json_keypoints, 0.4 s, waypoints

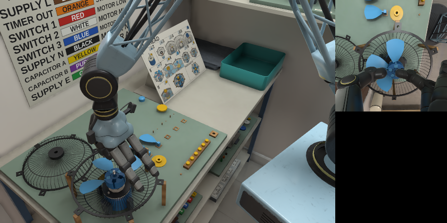R 484 388 175, -1 0 -100, -97 -25 2, 20, tips 0 -23 157, 30 124 157, 0 20 160, -30 125 157. Base. Camera -1 584 763, 61 -49 -63, -61 -79 2
{"arm": {"points": [485.3, 388.5, 295.1, 502.7, 393.1, 174.8, 464.3, 383.2, 175.4], "thumb": [0.0, -22.6, 157.4], "index": [30.3, 124.4, 157.2], "middle": [0.0, 20.4, 160.0], "ring": [-30.3, 124.6, 157.1]}, "base": [0.0, 0.0, 0.000]}

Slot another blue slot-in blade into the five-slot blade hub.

{"arm": {"points": [496.7, 359.2, 313.6, 514.3, 353.3, 193.3, 476.0, 366.7, 193.9], "thumb": [0.0, -22.6, 157.5], "index": [30.3, 124.1, 157.7], "middle": [0.0, 20.1, 160.2], "ring": [-30.3, 124.4, 157.3]}, "base": [0.2, 0.1, 0.000]}
